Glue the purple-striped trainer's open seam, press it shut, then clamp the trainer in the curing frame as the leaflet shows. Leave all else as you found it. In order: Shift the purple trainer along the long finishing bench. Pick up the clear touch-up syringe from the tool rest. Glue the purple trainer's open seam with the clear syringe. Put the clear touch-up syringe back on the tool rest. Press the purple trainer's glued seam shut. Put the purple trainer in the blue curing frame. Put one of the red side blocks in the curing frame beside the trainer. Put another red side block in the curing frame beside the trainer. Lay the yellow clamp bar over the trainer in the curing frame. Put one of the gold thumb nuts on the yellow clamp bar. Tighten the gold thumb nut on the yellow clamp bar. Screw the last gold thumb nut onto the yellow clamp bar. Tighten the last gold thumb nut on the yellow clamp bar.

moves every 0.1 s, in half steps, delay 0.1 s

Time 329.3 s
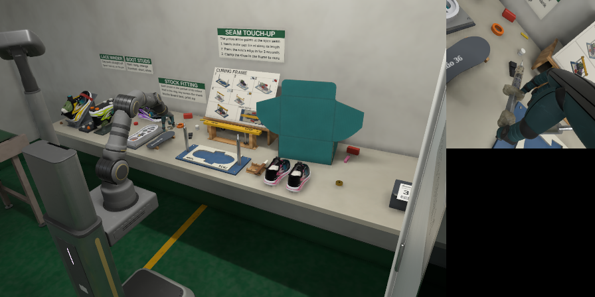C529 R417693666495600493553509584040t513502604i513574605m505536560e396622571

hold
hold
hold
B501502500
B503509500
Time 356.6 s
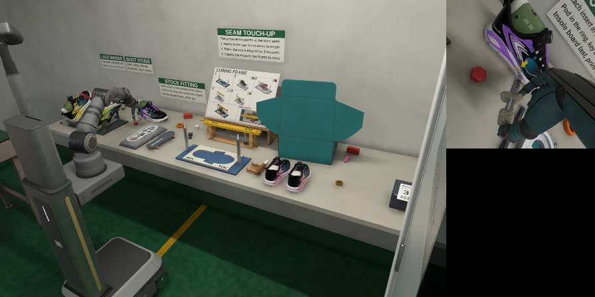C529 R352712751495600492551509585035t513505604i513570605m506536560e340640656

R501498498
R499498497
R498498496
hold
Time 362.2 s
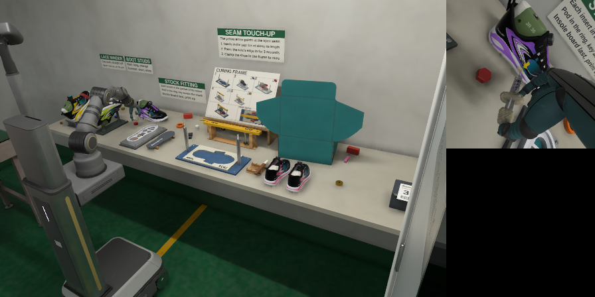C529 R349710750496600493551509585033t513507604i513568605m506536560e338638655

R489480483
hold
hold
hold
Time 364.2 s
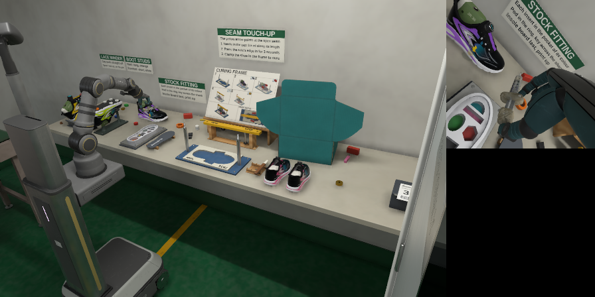C529 R377685724502600504553495585033t513507604i513568605m506536560e342617628

R607452417510504492500
R607452417510504492500
R607450417512502493500
R607452417512502493500
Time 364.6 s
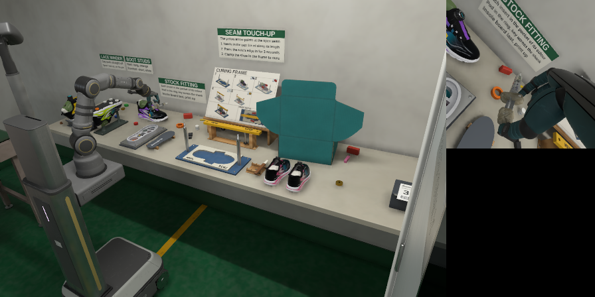C529 R394677711507599511554487583033t513507604i513568605m506536560e342614618

R607452417512502493500
R605454421510502492500
R596456427510502492500
R586460435509502494500
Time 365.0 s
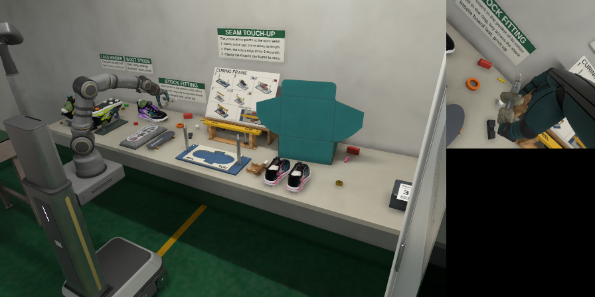C529 R412669698510598517554480582033t513507604i513568605m506536560e343613611

R570468445508502496500
R555474457505500496500
R535484473504500498500
R518492488
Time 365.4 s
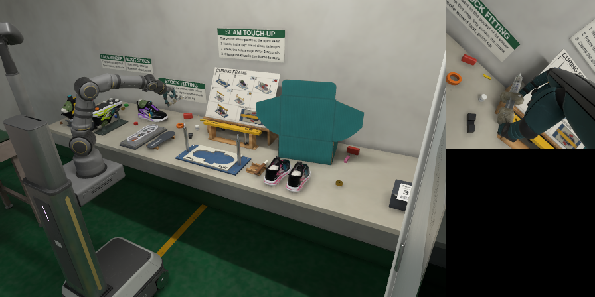C529 R423664689513597521554475580033t513507604i513568605m506536560e345613608

hold
hold
hold
hold
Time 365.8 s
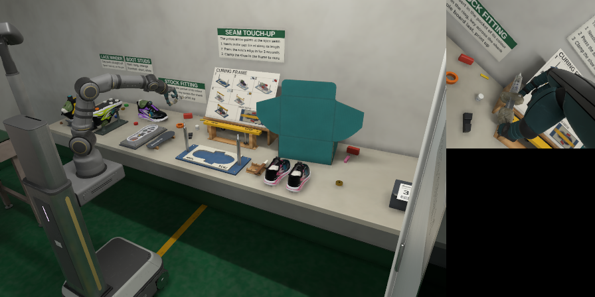C529 R424663688513597522554474580033t513507604i513568605m506536560e345613608

hold
R499502502
hold
hold
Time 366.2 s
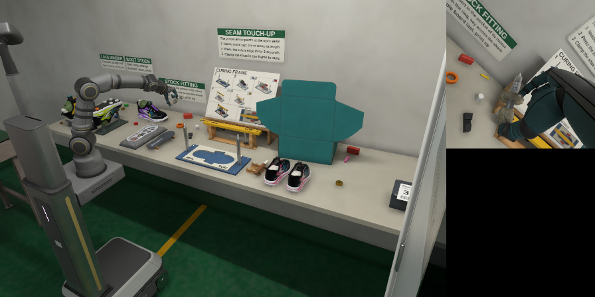C529 R424663688513597522554474580033t513507604i513568605m506536560e345613608

hold
hold
B499498500
B496491500
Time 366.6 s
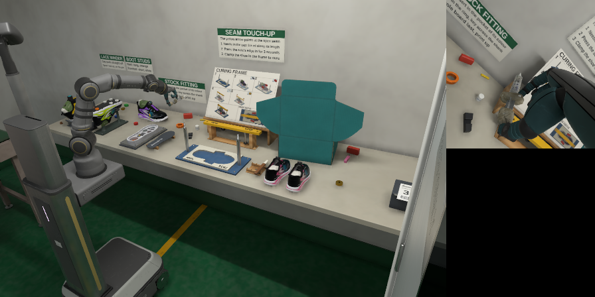C529 R424664688513597522554474580033t513507604i513568605m506536560e345613608

B492480500
B488469500
B485459500
B481450500
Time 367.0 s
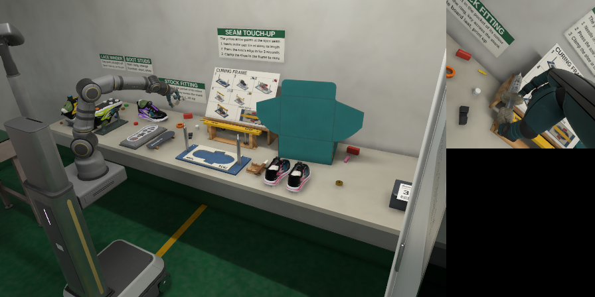C529 R429664681514597522554475580033t513507604i513568605m506536560e349613602

B478443500
B476437500
B475434500
B474432499
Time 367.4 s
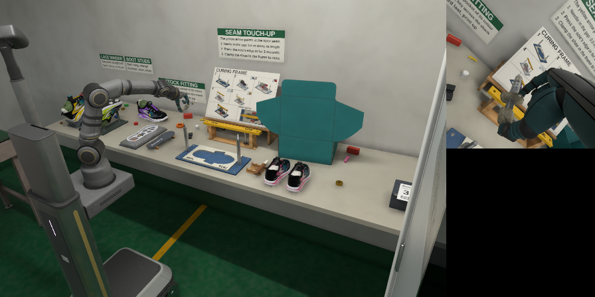C529 R444664661514597522554474580033t513507604i513568605m506536560e363613584

B473432499
B474433500
B476437500
B479443500
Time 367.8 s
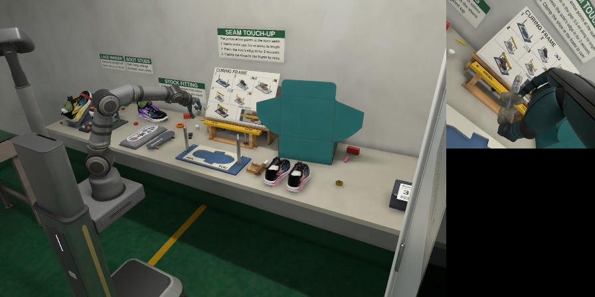C529 R460664641513597522554474580033t513507604i513568605m506536560e381613561

B481451500
B484459500
B488469500
B492479500
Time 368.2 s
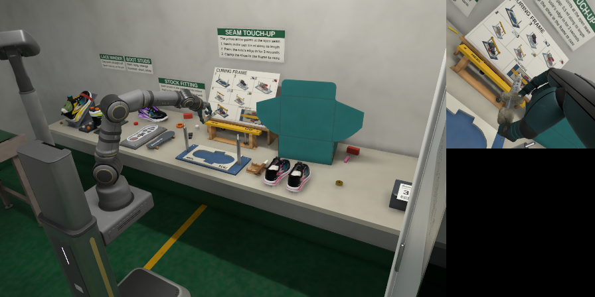C529 R474664622513597522554474580033t513507604i513568605m506536560e394613543

hold
hold
hold
hold
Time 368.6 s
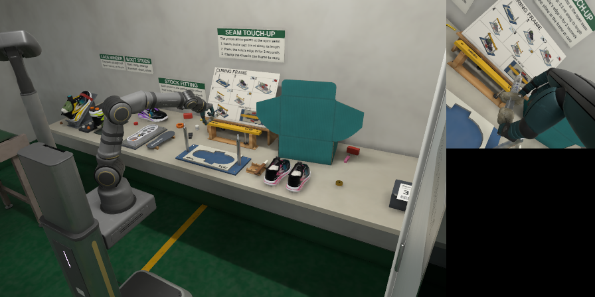C529 R476664619513597522554474580033t513507604i513568605m506536560e398613539

hold
R534512477509500494500
R568526456518500488500
R598538435525500483500
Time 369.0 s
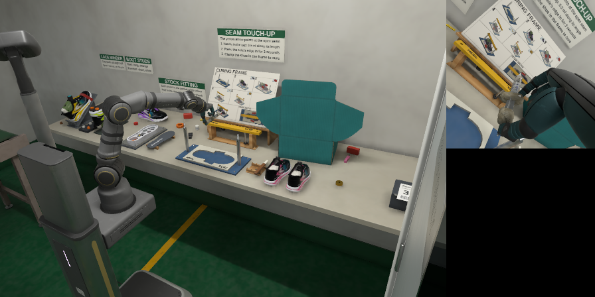C529 R478664618515596524554472580033t513507604i513568605m506536560e398613539

R610540429525500483500
R611540427523502484500
R610540429519502486500
R608540430514500490500
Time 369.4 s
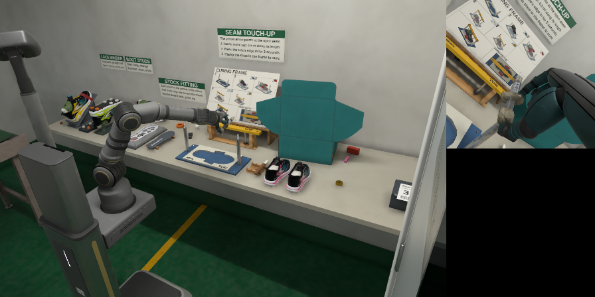C529 R496671607523590536551457575033t513507604i513568605m506536560e409617530

R606542434509500494500
R595558443500500500500
R577578455492500504500
R549602473485500509500
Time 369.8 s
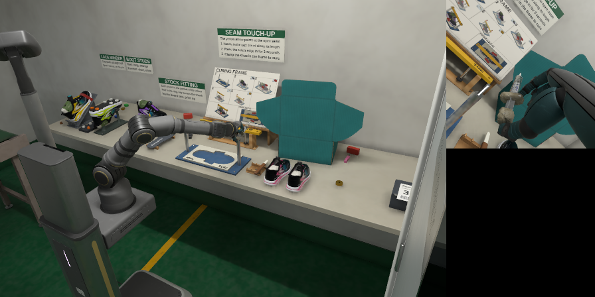C529 R511677597526588541550452572033t513507604i513568605m506536560e421627523

R525616488481500511500
R508620498480500513500
R502614504480502513500
R502598504481502511500
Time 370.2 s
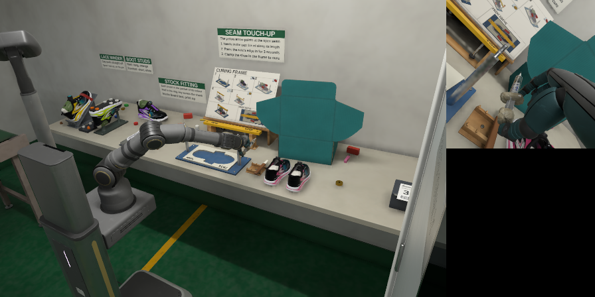C529 R517697593520593531552463577033t513507604i513568605m506536560e429635526

R501582503485502509500
R499560502488500507500
R499544502492500504500
R499526502
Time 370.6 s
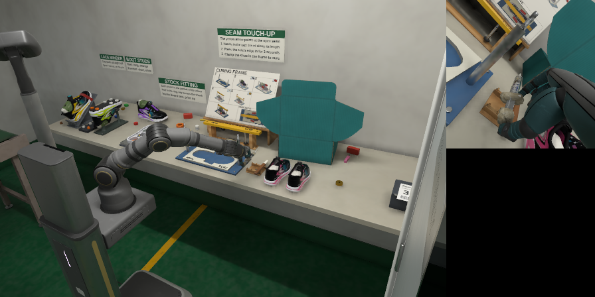C529 R517710593515596524554472579033t513507604i513568605m506536560e433640530

hold
hold
hold
hold
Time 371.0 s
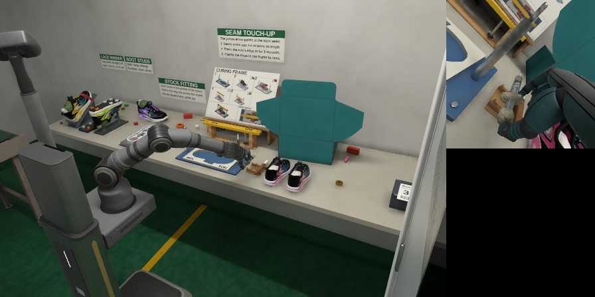C529 R517713594514597522554474580033t513507604i513568605m506536560e434642531

hold
hold
R500496500
hold
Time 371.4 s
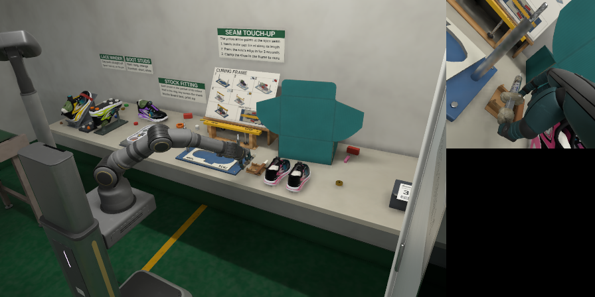C529 R517713594514597522555474580033t513507604i513568605m506536560e434642531

hold
hold
hold
hold
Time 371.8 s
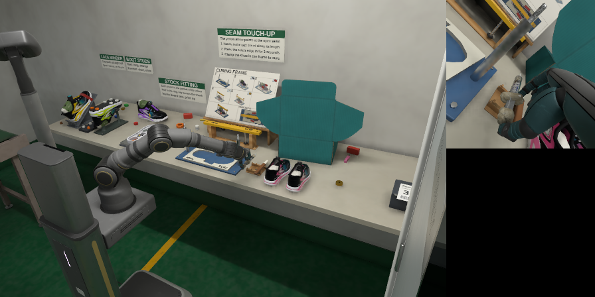C529 R517713593514597522555474580033t513507604i513568605m506536560e434641531

R499510502
R499522502499498502500
R499532502
R502534501
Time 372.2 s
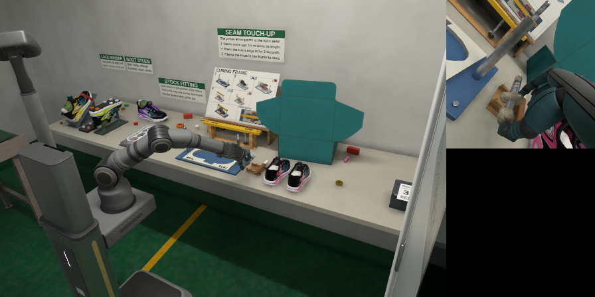C529 R517715594514597521554474580033t513507604i513568605m506536560e434642531

R502532501
R500528500
R500522500
R499516502497498501500
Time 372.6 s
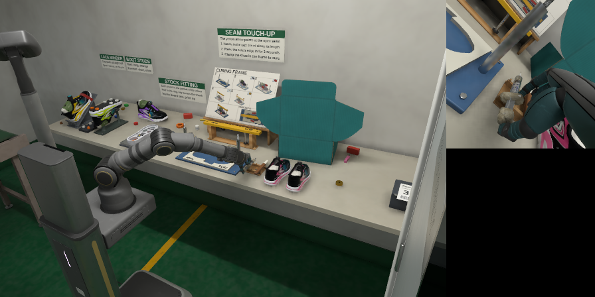C529 R517720594513597521554475580033t513507604i513568605m506536560e436645531

R501512503496498502500
R501508503491500506500
R502506504487500508500
R504502505482500510500t499503500i500497500
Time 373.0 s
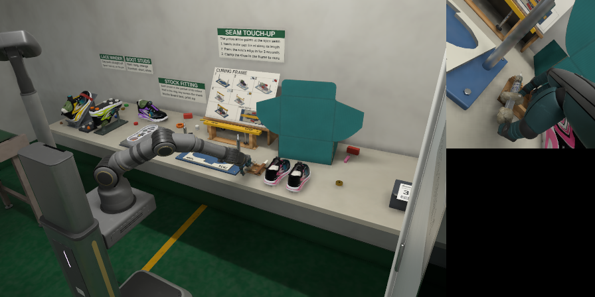C529 R517722594511598519554478581033t513507604i513568605m506536560e437647532

R504500508481500511500
R503500507481500511500t500503500
R501500506485500509500
Rt501503500i501497500
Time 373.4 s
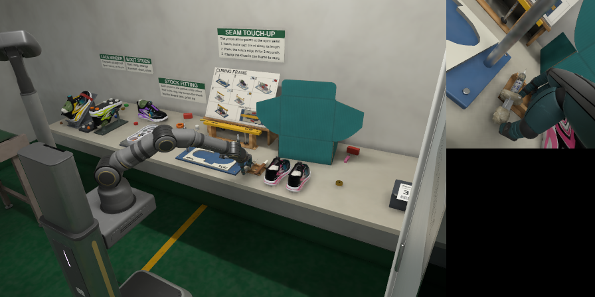C529 R518722594506599509555490583031t512508604i512567605m506536560e436646540

hold
hold
Rt500503500
hold
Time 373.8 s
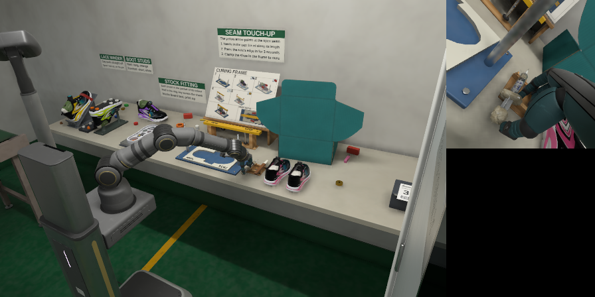C529 R518722594504600506555493583028t513510604i512566605m506536560e436647543

Rt500501500i501499500
Rt500496501i500504501m500500501
Rt500492500i500509500m500500502
R498502503t500491500i500511500m500500503
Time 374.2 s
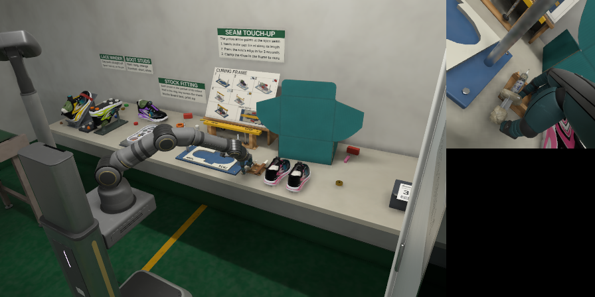C529 R518722594504600506555493583030t512509604i512567606m505536560e436647543

Rt500493500i501510500
Rt500496500i501508500
Ri502505499
hold
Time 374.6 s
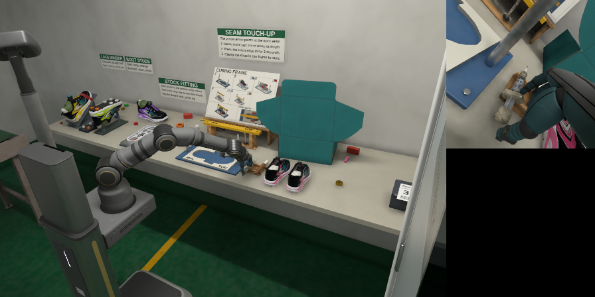C529 R518722594504600506555493583043t512501604i512577606m505536562e436647543

R500496500
R499488502t500501500i502501500
R500478500i502500501
R500472500i501499501
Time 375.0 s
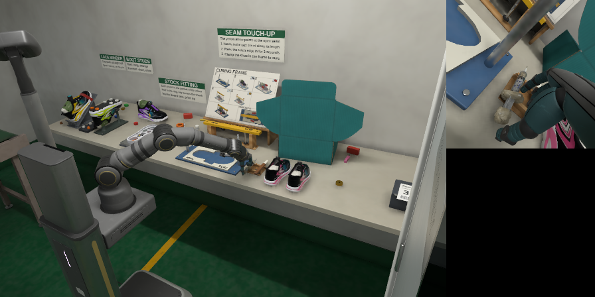C529 R518722594504600506555493583044t512501604i513580604m505536562e436647543

R499462494i499497501
R495452489
R494446484i499498500
R493448481
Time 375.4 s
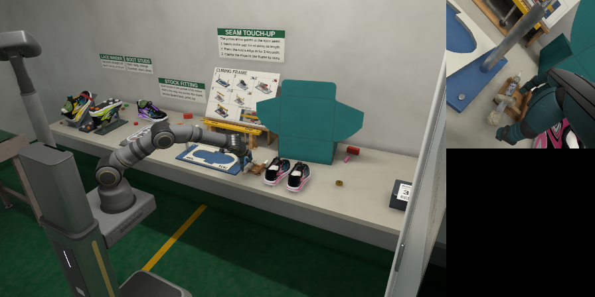C529 R517716594504600506555493583043t512502604i513578606m505536562e435644543

R494460484
R497476491
hold
hold
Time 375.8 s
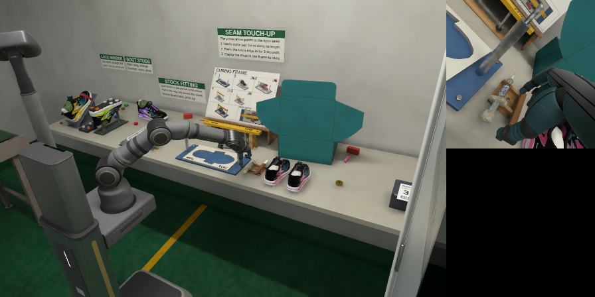C529 R516709591504600506555493583042t512502604i513577605m505536562e432639541

hold
hold
Rt500496500i500505499m499501504
Rt500485498i502517495m499509519
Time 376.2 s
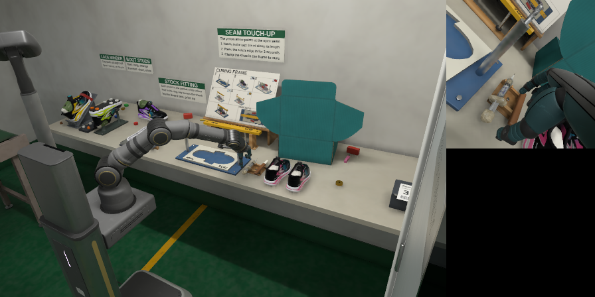C529 R516709591504600506555493583042t512502604i513577605m505536563e432639541

Rt499475492i503524490m498539534
Rt500473486i505527486m499566526
Rt499481487i503517490m500566509
Rt501489491i502511492m499543494
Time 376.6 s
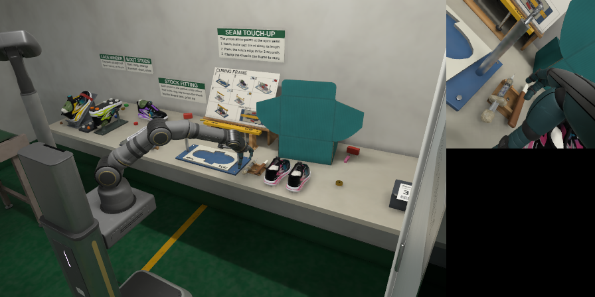C529 R516709591504600506555493583080t512477596i517603595m504581599e432639541

Rm500518493
Rt501498497i500502498
R500492500t500502502i500497503m500498503
R500454500503502499500t500509507i500491507m500491507
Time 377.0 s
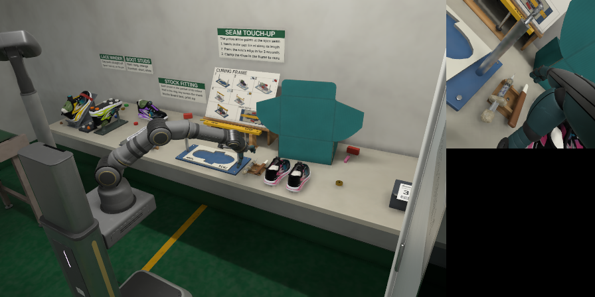C529 R516709591504600506555493583080t513469589i518610589m504610591e432639541

R500410500504502498500t500509508i500494505m500495504
R498374499505504496500t500507504i500496502m500498500
R496360502505504496500t500497497i500499501m500498501
R485362509505504496500t500501500i500496503m500496503
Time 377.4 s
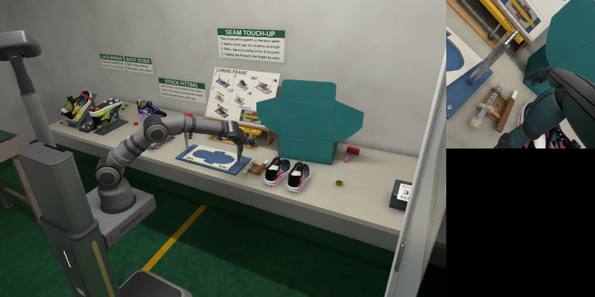C529 R516695591506600508556490582080t513477596i517603595m504605595e430635541

R471370522508504496500t500499500i500497503
R444396542508504496500i500496503m500496503
R420424562508506496500t500501501m500497502
R402456576506506494500t500503502
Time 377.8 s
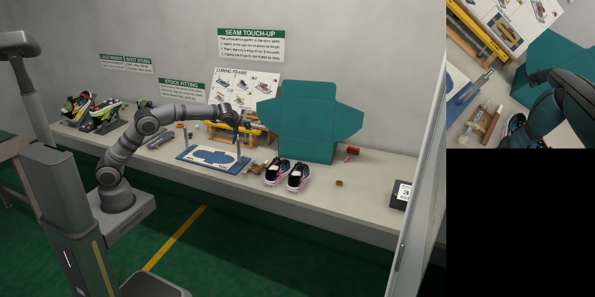C529 R511675595508599512558485580080t513477596i517600598m504600599e422628541

R392478584505504496500t500504503i500499501m499500500
R389494585505504496500t500510504i500491503m500496501
R388500586505504496500t501500500i500499500m500500501
R388500586505504496500t500502500i500498500m500499500
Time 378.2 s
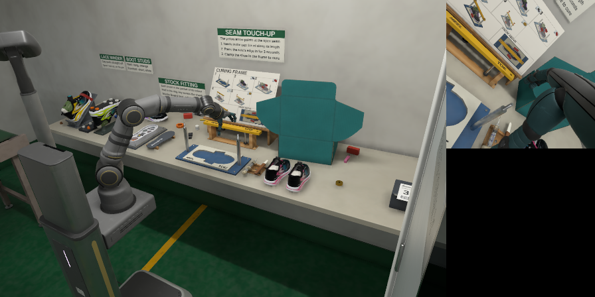C529 R494671609512598515560481578080t513483599i517594600m503597600e409618543

R388500586505502496500t500507503i500497502m500498501
R388500586505502496500t500498500i500503500m500501500
R388500586507504497500t500497499i500503499
R388500586507504497500
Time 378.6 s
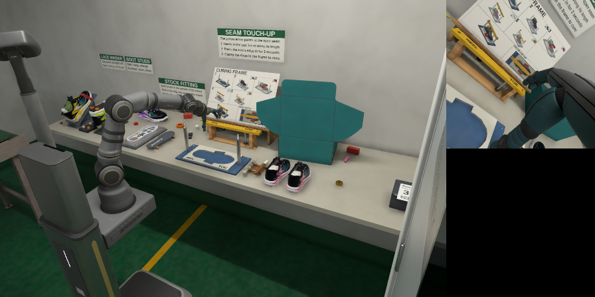C529 R476671623515597517561478576080t513484600i517595601m504597601e398614544

R388500586507504497500
R388500586505504496500
R388500586505504496500
R389498588505504496500
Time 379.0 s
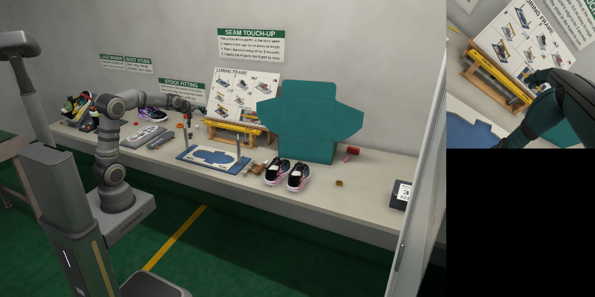C529 R457671637517597520562474574080t513481598i517598599m504599600e390612546

R389498588505504496500
R389498588507504497500
R388500586508504496500
R388502586508504496500
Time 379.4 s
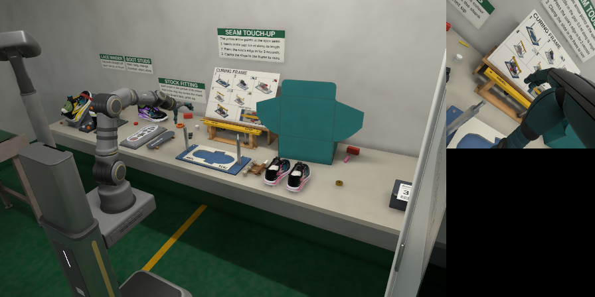C529 R439671652519596522563471572080t513481598i517598599m504599600e385613551

R392510584506504494500
R408540574506504494500
R429572556506504494500
R457594532507504497500
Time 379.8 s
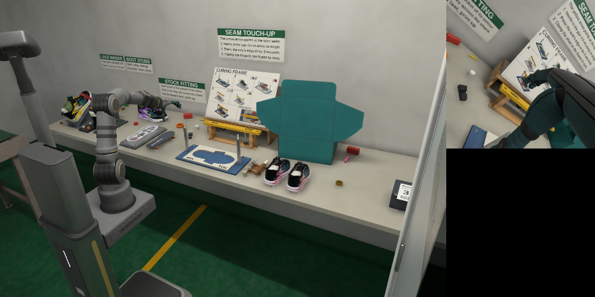C529 R422674665523594524563466570080t513481598i517598599m504599600e381615559

R481598514507504497500
R496586502
R500570500504502498500
R501544498
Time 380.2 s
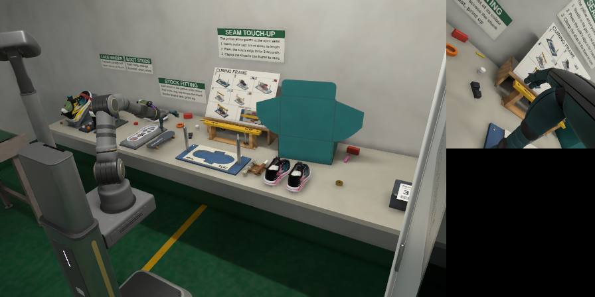C529 R418689668525593527564463567080t513481598i517598599m504599600e377619567

hold
hold
hold
hold
